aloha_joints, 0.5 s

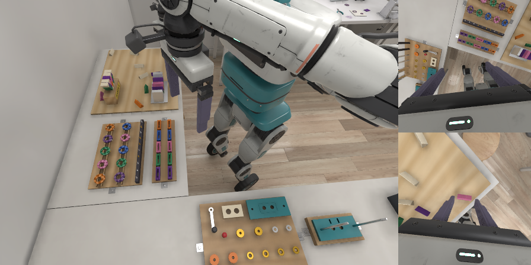R joints 107 127 -108 127 -101 93 -98, 188 -514 906, 0 0 -100, -99 -16 0, 62. L joints 127 30 -99 94 -58 98 -117, 422 123 1168, 0 0 -100, 0 -100 0, 128. Torso joints 386. Base. Camera 572 408 1532, -31 -47 -83, -85 52 2
[2.210, 0.526, -1.723, 1.637, -1.012, 1.711, -2.034, 1.00, 1.868, 2.216, -1.885, 2.209, -1.755, 1.620, -1.713, 0.49, 0.386, 0.000, 0.000, 0.000]

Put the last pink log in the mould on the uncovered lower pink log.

[2.210, 0.527, -1.723, 1.637, -1.012, 1.711, -2.034, 1.00, 1.842, 2.203, -1.987, 2.186, -1.812, 1.509, -1.704, 0.49, 0.386, 0.000, 0.000, 0.000]
